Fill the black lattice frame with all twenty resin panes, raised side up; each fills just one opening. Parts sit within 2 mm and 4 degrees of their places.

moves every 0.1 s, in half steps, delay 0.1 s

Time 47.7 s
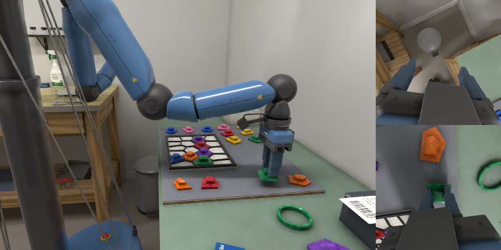C517 R558580400501600500511500401027e480532403 L433551587519590539587502451094e392544506

R432488571500538500500
R420496587500546502500
R413500591502548502500
R413502593502548500500
R413502593502548500500
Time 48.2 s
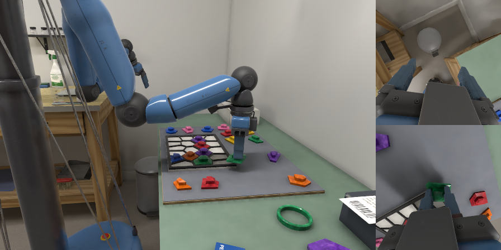C517 R538578421501600500473500404026e463539410 L433551587519590539587502451094e392544506

R413500593502548502500
R413500593502548502500
R413500593502548502500
R413500595502548502500
R413502595502548502500
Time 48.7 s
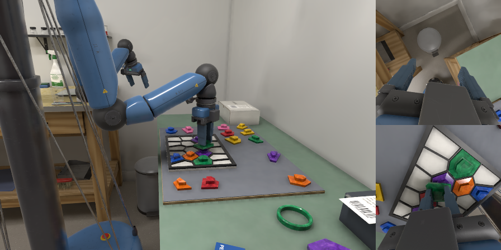C517 R514578447501600500433500426026e447543412 L433551587519590539587502451094e392544506

R413502595502548502500
R417500591502546502500
R427500578502540502500
R443502563500532502500
R463506543500522502500
